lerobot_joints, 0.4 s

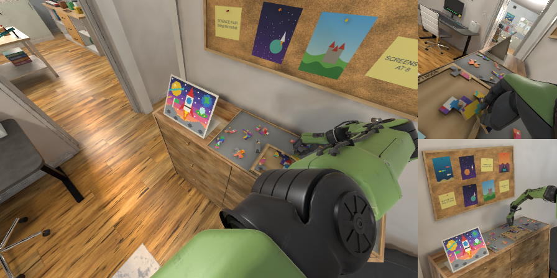R joints -57 74 39 70 64, 138 -650 78, 2 15 -99, 95 31 7, 5, tips 15 37 124, 23 59 125, 7 55 125, -10 40 63. Torso joints 910. Base. Head -40 52. Camera 108 -49 708, 47 -39 -79, -64 -77 0
{"j1.pos": -57.0, "j2.pos": 74.2, "j3.pos": 39.0, "j4.pos": 69.7, "j5.pos": 64.0, "grip.pos": 5, "thumb_x.pos": 15.1, "thumb_y.pos": 37.0, "thumb_z.pos": 124.4, "index_x.pos": 23.5, "index_y.pos": 58.7, "index_z.pos": 125.1, "middle_x.pos": 6.5, "middle_y.pos": 55.4, "middle_z.pos": 125.3, "ring_x.pos": -9.8, "ring_y.pos": 40.1, "ring_z.pos": 63.2, "t1.pos": 910.1, "forward.pos": 0.0, "left.pos": 0.0, "turn_left.pos": 0.0, "pan.pos": -39.9, "tilt.pos": 52.0}

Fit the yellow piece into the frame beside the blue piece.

{"j1.pos": -57.0, "j2.pos": 74.3, "j3.pos": 39.2, "j4.pos": 69.3, "j5.pos": 64.2, "grip.pos": 2, "thumb_x.pos": 15.1, "thumb_y.pos": 39.4, "thumb_z.pos": 123.7, "index_x.pos": 23.9, "index_y.pos": 57.0, "index_z.pos": 124.5, "middle_x.pos": 6.4, "middle_y.pos": 54.2, "middle_z.pos": 124.5, "ring_x.pos": -9.9, "ring_y.pos": 40.1, "ring_z.pos": 63.1, "t1.pos": 910.1, "forward.pos": -70.4, "left.pos": -7.3, "turn_left.pos": 12.4, "pan.pos": -39.9, "tilt.pos": 52.0}
